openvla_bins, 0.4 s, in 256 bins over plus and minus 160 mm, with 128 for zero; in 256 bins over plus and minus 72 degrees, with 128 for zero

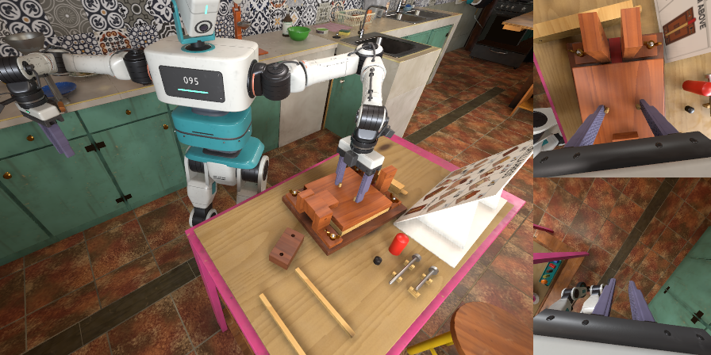R -655 -86 823, -1 74 68, -87 -34 36, 30. L 266 38 819, 0 74 67, 52 57 -63, 81. Base. Camera 678, 1 -73 -68

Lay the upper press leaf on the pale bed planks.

128 128 128 128 128 128 59 128 128 128 128 128 128 192 128 128 128
